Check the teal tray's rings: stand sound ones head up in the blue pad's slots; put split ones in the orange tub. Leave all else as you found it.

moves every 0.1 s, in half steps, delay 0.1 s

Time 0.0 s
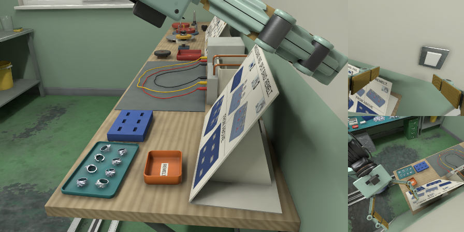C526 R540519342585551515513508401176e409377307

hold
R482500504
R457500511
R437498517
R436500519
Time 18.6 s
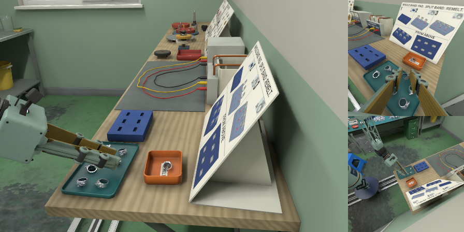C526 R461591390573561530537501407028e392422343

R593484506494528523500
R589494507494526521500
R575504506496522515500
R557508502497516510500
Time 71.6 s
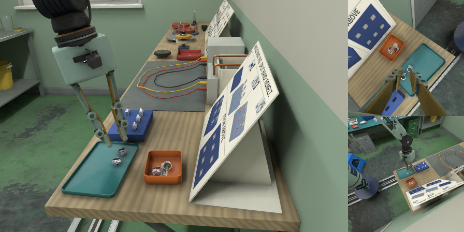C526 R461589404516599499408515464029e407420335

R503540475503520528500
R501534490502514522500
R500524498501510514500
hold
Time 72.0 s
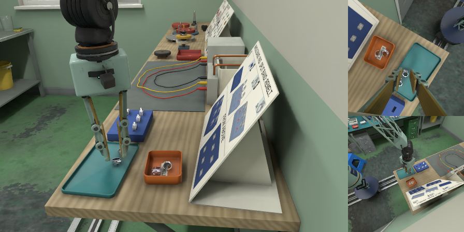C526 R462595401502600500403502475029e415424334

hold
hold
hold
R498504500
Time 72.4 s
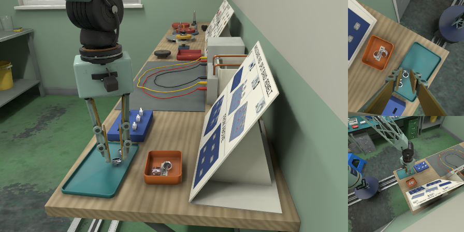C526 R462596401500600500403500476029e417425334

R498508502500502502500
R498512502
R500514502
R498516500
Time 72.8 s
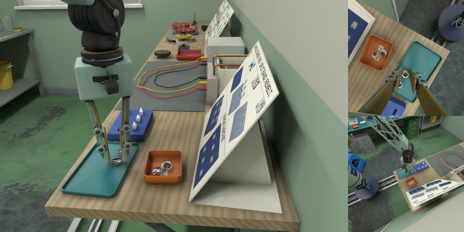C526 R462598401499600500403499477029e417427335

R500518500
R500516500
R500510500
R500504500
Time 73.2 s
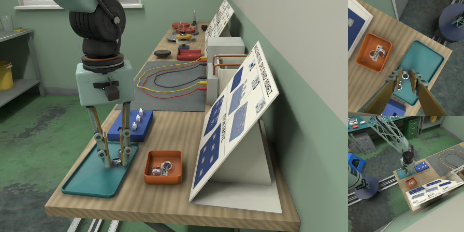C526 R462602401499600500403499477029e418429336

R500502500
hold
hold
R500502500500500500492
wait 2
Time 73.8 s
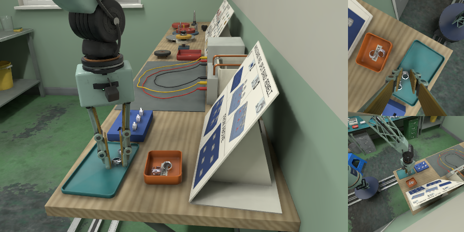C526 R462602401500600500403500477028e418429336

hold
hold
R500502500500500500496
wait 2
R500488500
R500474500500498498500
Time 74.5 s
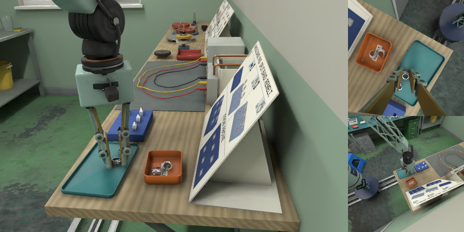C526 R462602401500600500403500477024e418429336

R500464502499490490500
R499464506496484482500
R499462512495480474500
R498460520493476471500
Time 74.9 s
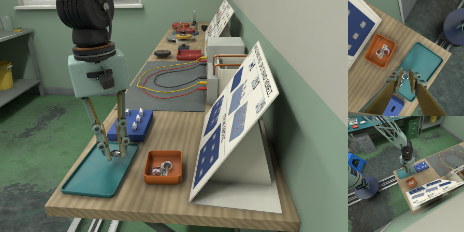C526 R462594402508600500405507469024e414424334

R497466530491476469500
R496472537489476469500
R494478541488476467500
R495484543488476467500
